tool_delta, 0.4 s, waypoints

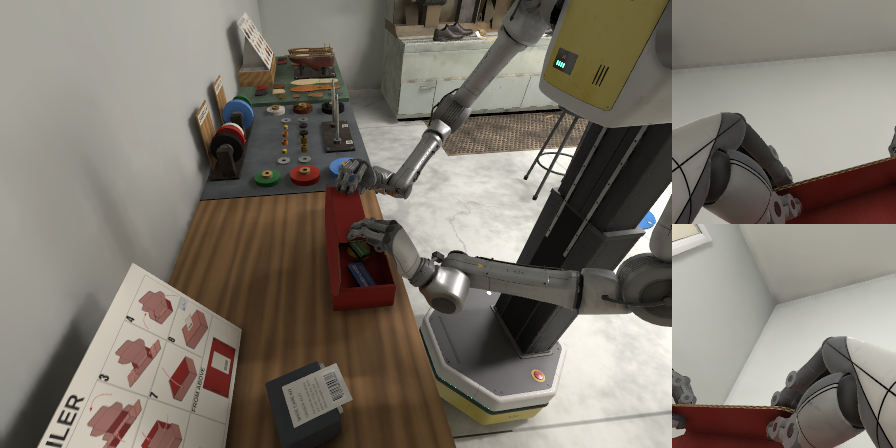R 20 485 689, -50 10 -86, -16 -99 -2, 0, tips 17 43 134, 26 55 136, 6 57 135, -11 59 132. L 36 484 536, -87 13 47, 16 99 1, 0, tips 17 -42 133, 22 -55 134, 6 -56 135, -11 -57 132. Base. Camera 715, -2 65 76, 100 2 0

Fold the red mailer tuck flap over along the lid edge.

R531486477500500501500t502532484i494480490m500491496r500491497 L521514468500500499500t502469486i500514494m499512494r500508497 B500500500
